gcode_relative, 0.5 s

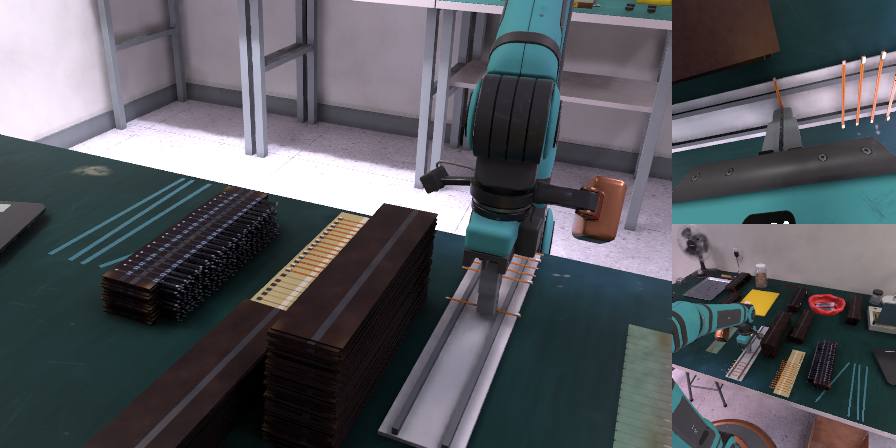R 486 25 24, 0 0 -100, -100 5 0, 2. Camera 1165 100 470, -82 -33 -47, -37 93 1

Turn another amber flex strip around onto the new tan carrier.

G91 G1 X-4.2 Y1.4 Z43.8 A0.0 B0.2 C-9.5 S0.1
